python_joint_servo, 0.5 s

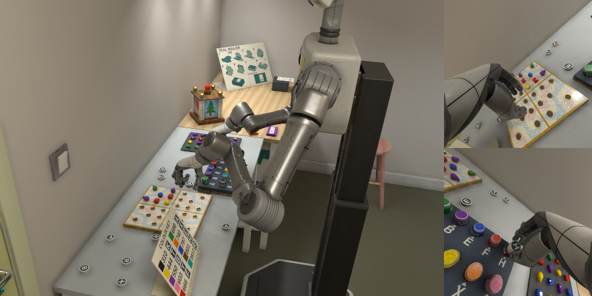R joints -3 36 -40 121 -4 -69 52, 456 -235 77, 0 0 -100, 100 0 0, 23, tips 15 30 134, 26 70 135, 7 69 135, -11 47 60. L joints 17 43 -57 127 4 -76 62, 485 157 141, 1 -1 -100, -98 18 -1, 37, tips 14 -24 134, 26 -78 135, 7 -78 135, -11 -44 71. Torso joints 877. Base. Camera 159 1407 990, 14 -87 -47, -98 -19 4
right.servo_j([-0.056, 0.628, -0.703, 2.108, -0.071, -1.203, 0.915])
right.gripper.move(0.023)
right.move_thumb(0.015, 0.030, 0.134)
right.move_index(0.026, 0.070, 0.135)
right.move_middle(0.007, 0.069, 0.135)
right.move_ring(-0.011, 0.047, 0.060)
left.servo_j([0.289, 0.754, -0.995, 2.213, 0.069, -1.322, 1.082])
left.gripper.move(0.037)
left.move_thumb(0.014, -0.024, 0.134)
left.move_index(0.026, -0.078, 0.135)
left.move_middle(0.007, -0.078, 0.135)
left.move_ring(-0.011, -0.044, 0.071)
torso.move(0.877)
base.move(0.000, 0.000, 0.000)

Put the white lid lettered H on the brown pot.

right.servo_j([-0.066, 0.615, -0.706, 2.064, -0.089, -1.158, 0.916])
right.gripper.move(0.025)
right.move_thumb(0.015, 0.029, 0.134)
right.move_index(0.026, 0.071, 0.135)
right.move_middle(0.007, 0.070, 0.135)
